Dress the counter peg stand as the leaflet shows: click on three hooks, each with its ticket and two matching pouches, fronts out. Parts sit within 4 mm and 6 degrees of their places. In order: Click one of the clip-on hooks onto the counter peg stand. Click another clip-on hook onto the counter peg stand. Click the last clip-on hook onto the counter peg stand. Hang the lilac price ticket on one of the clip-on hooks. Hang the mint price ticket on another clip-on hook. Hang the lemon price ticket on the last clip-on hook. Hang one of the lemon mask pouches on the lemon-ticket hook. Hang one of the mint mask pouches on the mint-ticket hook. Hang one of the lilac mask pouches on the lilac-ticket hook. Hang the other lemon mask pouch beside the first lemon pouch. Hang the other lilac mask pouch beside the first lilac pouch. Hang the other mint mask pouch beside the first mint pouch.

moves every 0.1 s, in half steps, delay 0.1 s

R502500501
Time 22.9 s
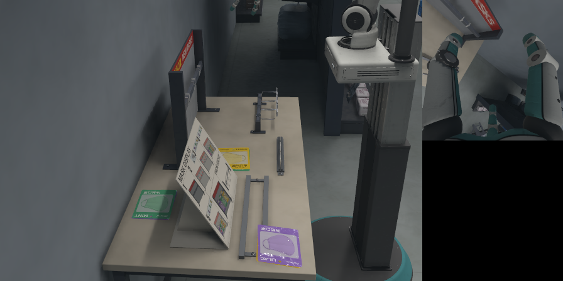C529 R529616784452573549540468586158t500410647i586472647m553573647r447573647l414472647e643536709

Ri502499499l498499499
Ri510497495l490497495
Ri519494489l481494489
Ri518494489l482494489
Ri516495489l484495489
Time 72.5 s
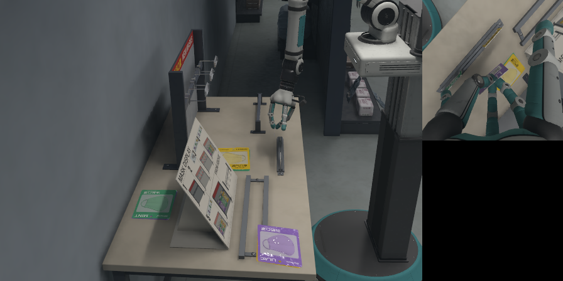C529 R555720693469587461406480529000t500496646i600468640m506508648r493508647l403468642e594567718

R449410510476504503500
R444414509479500502500
R440416508483496500500
R438416507487492498500
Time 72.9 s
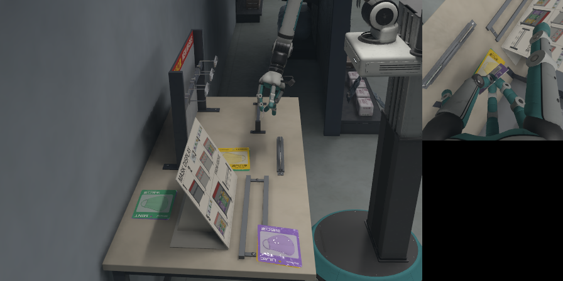C529 R544703694468580450407483531000t500496646i600468640m506508648r493508647l403468642e602558725

R437418509492490494500
R434420509497488493500
R431420510506486495500
R430422509513486495500
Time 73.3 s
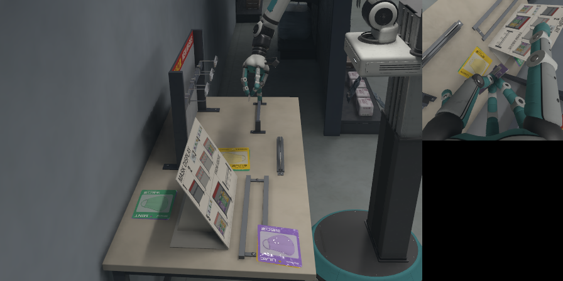C529 R527684696477582447403487522000t500496646i600468640m506508648r493508647l403468642e607555726

R428424508521488495500
R427428506525492496500
R422430506528494498500
R419436506532498501500
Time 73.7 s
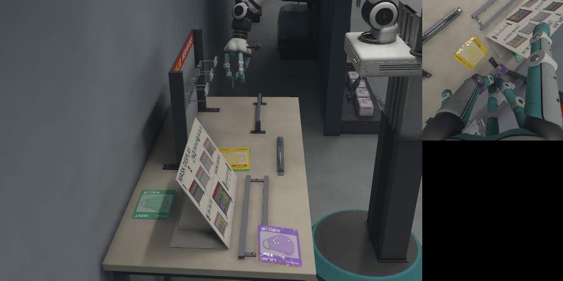C529 R510669697482591463402486513000t500496646i600468640m506508648r493508647l403468642e607554723

R417446507532502503500
R418460508531506505500
R430492509526508504500
R447522506522506501500
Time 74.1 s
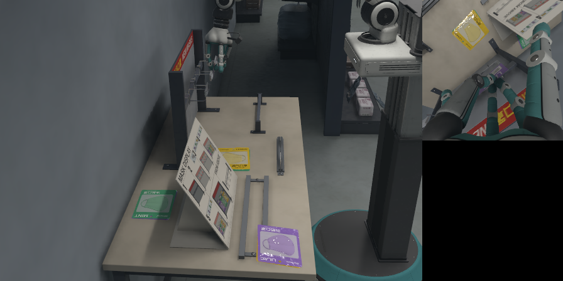C529 R495663699479596482403482513000t500496646i600468640m506508648r493508647l403468642e600560718

R470538503514504498500
R489536502510504497500t500510494m492489492r508492494l497499498
R500520503506502499500
hold
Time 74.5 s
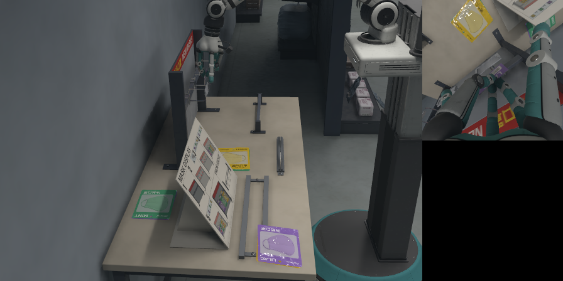C529 R490671699481598490403483514000t500496646i600468640m506508648r493508647l402468642e594566716

hold
hold
R503498502
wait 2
R504508501497502493500
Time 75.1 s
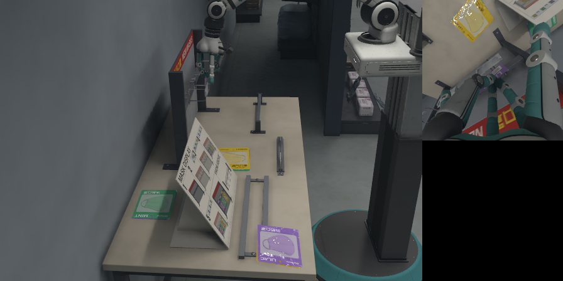C529 R490670699481598490403482514000t500496646i600468640m506508648r493508647l402468641e595566716

R507518497495504489500
R503518500496504492500
R500510503
R500502503
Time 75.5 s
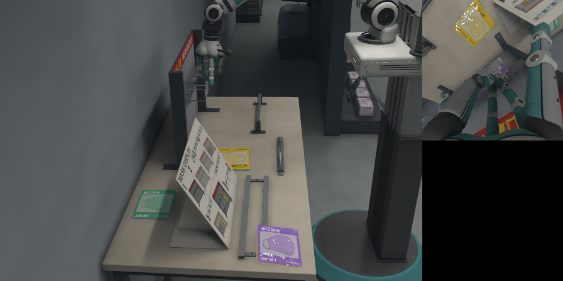C529 R490674699486598488402488517000t500496646i600468640m506508648r493508647l402468641e592570716

R500502503
R500506503
R502512501
R503508500
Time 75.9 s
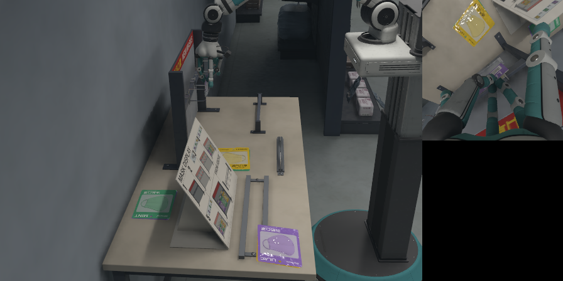C529 R490676699486598488402488517000t500496646i600468640m506508648r493508647l402468641e591571716

R502504497497500500500
R504504505483500503500
R503508512472500505500
R503506512480500503500
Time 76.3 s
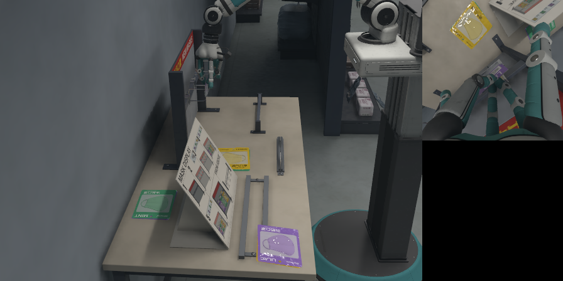C529 R490677699485596478402489518000t500496646i600468640m506508648r493508647l402468641e591571719

hold
R503498500
hold
hold
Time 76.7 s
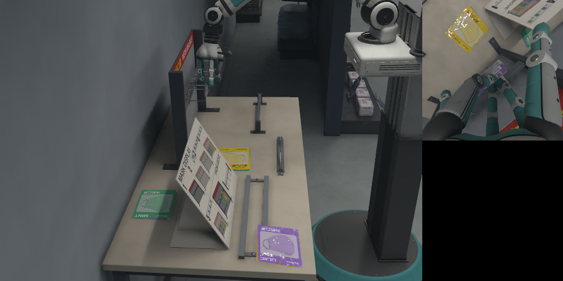C529 R490678699484596475402489518000t500496646i600468640m505508648r493508647l402468641e591571720

R503502502
R505506503503500500500
R505508503
R503506502
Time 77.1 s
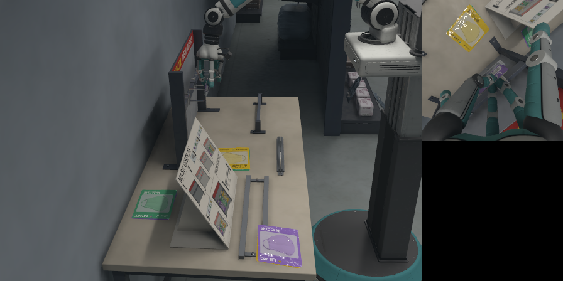C529 R491680699485596477402489518000t500496646i600468640m506508648r493508647l402468641e590571720

hold
Rt500510493m491490492
hold
hold
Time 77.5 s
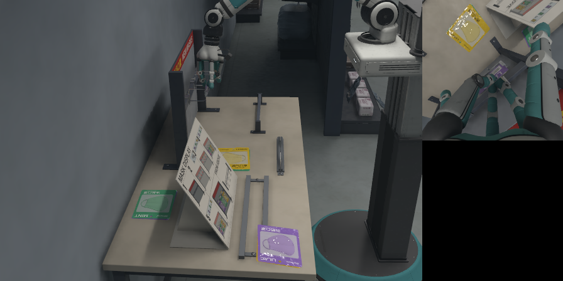C529 R491680699485596477402489518000t500496646i600468640m505508648r493508647l402468641e590571720

Rt500505497m496495496r504496497l499500500
R502498501t500500501m500500501r501500500
Rm500501500r500501500
Rt500499500
R503498502m500500499r500500499l501500501
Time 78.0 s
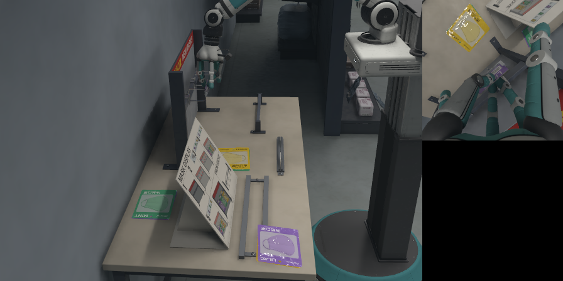C529 R490680699485596477402489518004t500494647i600468640m507510649r492510648l401468641e590571719

Rt500499499m500500499r499501499l500500501
Rt500495499i501500499m502503499r497503499l499500500
Rt500489499i506498495m504505499r496505499l493498495
Rt500487500i505498496m505507499r495507500l494498496
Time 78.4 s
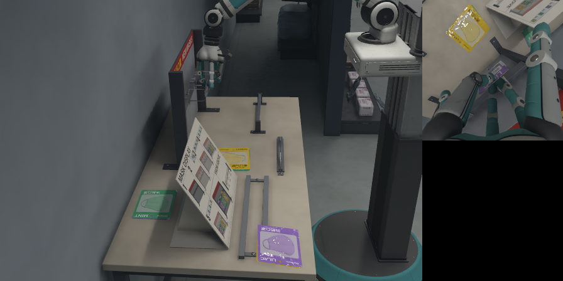C529 R490680699485596477402489518011t500489646i599468641m508511647r490512647l400468640e590571719

Rt500491501i512496490r497505500l494498495
Rl494498495
Ri508497494m501501500r501500500l493498494
Rl493498494
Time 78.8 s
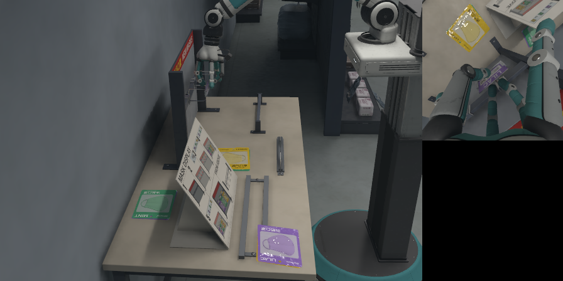C529 R490680699485596477402489518025t500480647i607465634m512517647r488517647l392465633e590571719

R503496502i504499497
R503486502i504499496
R503470502i503499497
R503454502i503499497
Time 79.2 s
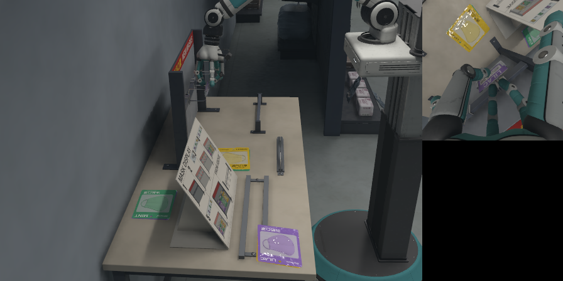C529 R491678699485596477402489518024t500480647i610464632m512516647r488516647l387464630e591570720

R503444502
R503454502
R502476501
hold
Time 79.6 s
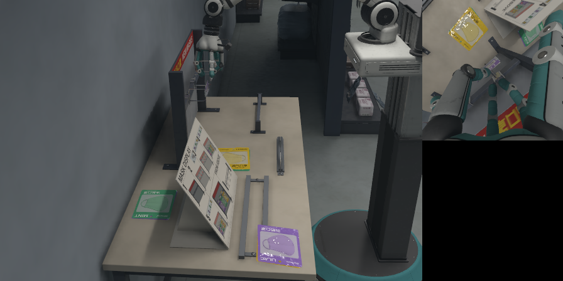C529 R491669699484596477402489518024t500480647i611464630m512516647r488516647l387464630e594567720

hold
hold
hold
R508476506497498505500
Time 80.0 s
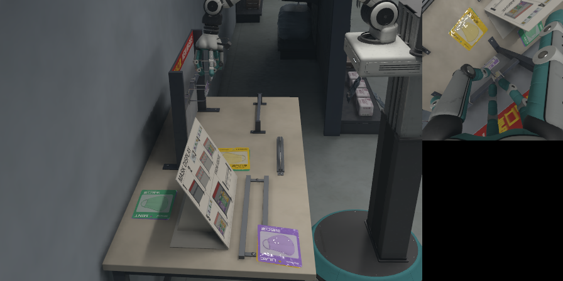C529 R490669699485596477402489518024t500480647i612464630m512516647r488516647l387464630e594567720

R519458508490496507500
R547458514484496508500
R573476518479496505500
R591504521475496504500
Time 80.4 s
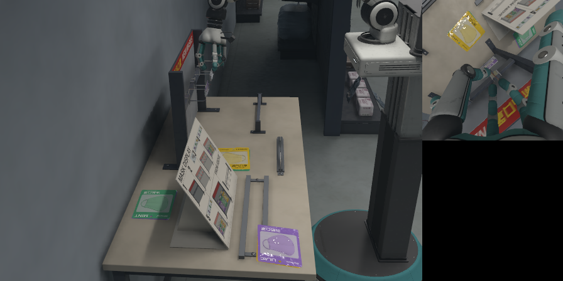C529 R499662701481592466402486517024t500480647i612464630m512516647r488516647l387464629e603558723

R594532523475498504500
R594550523475502504500
R591558521478504506500
R589562520481508509500
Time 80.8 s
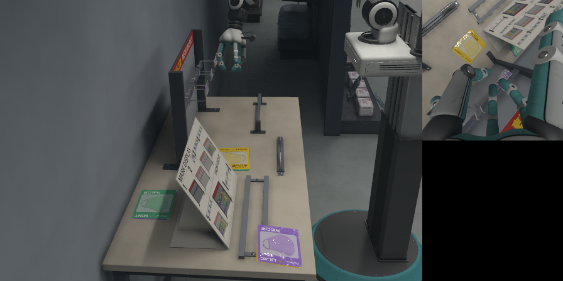C529 R517669704477585452403485520024t500480647i612464630m512516647r489516647l387464629e610552729

R586564517486510509500
R584566516493512510500
R582570517500512510500
R578574514507510507500
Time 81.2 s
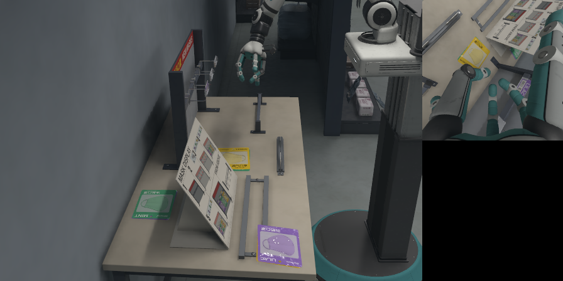C529 R534684708467578447406480529024t500480647i612464630m512516647r489516647l387464629e612551732

R574576514511508505500
R571576514516506502500
R569578513518502498500
R566582511521498495500
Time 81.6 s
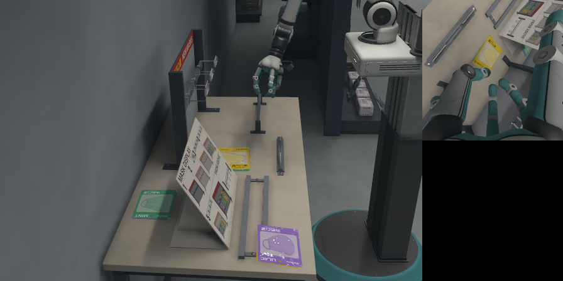C529 R551703711462583458409474531024t500480647i612464630m512516647r489516647l387464629e607555733

R562584510523496492500
R555586510524494490500
R549586508523492489500
R537580507518492488500
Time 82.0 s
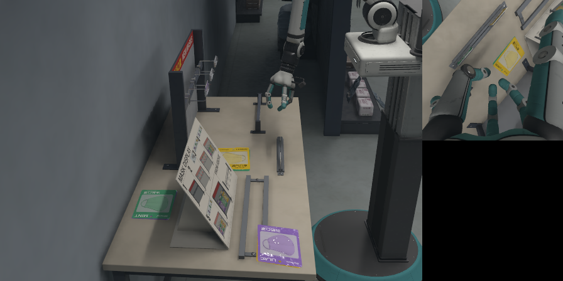C529 R563722713470591471406476523024t500480647i612464630m512516647r489516647l387464629e596565730

R525568506514492491500
R515554503509494494500
R506540502505496496500
R502522501
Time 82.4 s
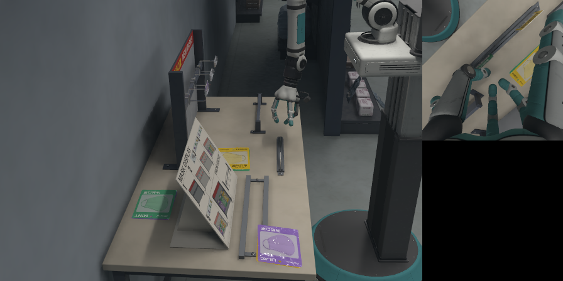C529 R567734714476594476404480517024t500480647i612464630m512516647r489516647l387464629e588575729

R502506501
hold
hold
hold
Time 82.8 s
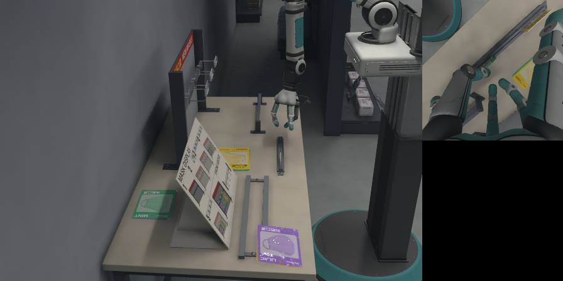C529 R567736714476594477403480517024t500480647i612464630m512516647r489516647l387464629e587576729

hold
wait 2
R502522501t500502500i501500499m499498500r501498500
R502546501501502498500t500505500m497496500r503496500
R502554501t500505500m497496500r503496500
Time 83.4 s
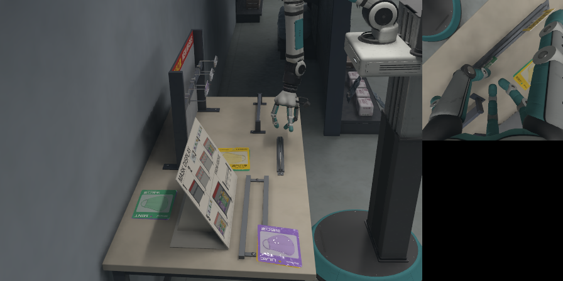C529 R567741714477595477403480517021t500482647i611464631m511515647r489515647l387464629e584580728

R502548501502500501500t500505500i502499498m497496500r503495500
R503540502t500505500m497495500r503495500
R504530501t500505500m497495500r503495500
R502514501t500505500m496495500r504495500
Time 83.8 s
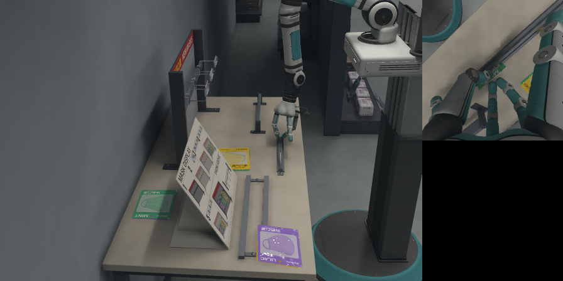C529 R567751714476595478404480517008t500488647i612464630m508510647r493509647l387464629e580589728

Rt500506499m496495499r504495500
Rt500506499m495494501r505494501
Rt500502499m495495500r505495499
Rt500506496i499500501m494494494r506494494l502500502
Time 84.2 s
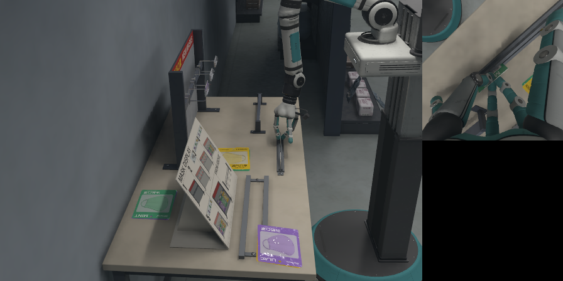C529 R567751714476595478404480517001t500492647i612464630m507506650r494506650l387464630e580590728

Rt500510493i495502504m492492490r508491490l505501505
R503496502i492503507m492492491l507502506
R503478502i494502505r508491492l508503506
R500454503497500500500t500508495i494502505l506502505
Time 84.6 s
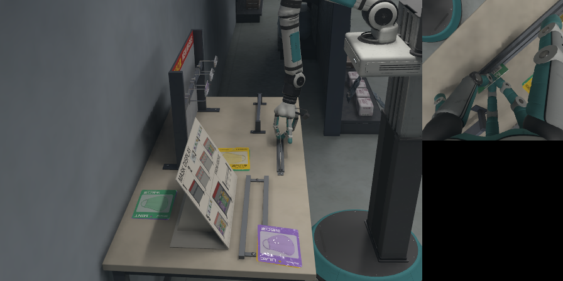C529 R567749714476595478404480517000t500494645i606466636m506506647r494506648l396466637e580588728

R495430504492504504500i494502505l503501503
R487416508487508508500i494502504
R476408513483510510500i497501502l501500500
R468404517482510512500l503501502
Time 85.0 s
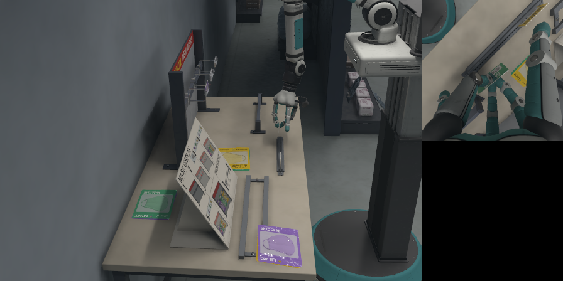C529 R562730716469590470406476525000t500494645i597469642m506506647r494506648l401468640e589573733

R459406520480508510500l505501503
R455408522479506509500
R449410523481504509500
R446414523483502507500
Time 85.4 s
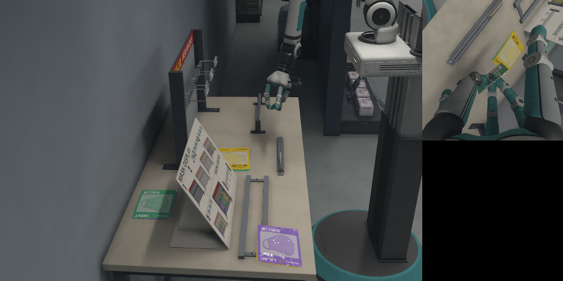C529 R552710720462583460409474532000t500494645i597469642m506506647r494506648l405469642e601561738

R444416524485498504500l502501501
R441416524489494502500
R438418525496490499500t500507496m491491492
R435420525501488496500l502501501
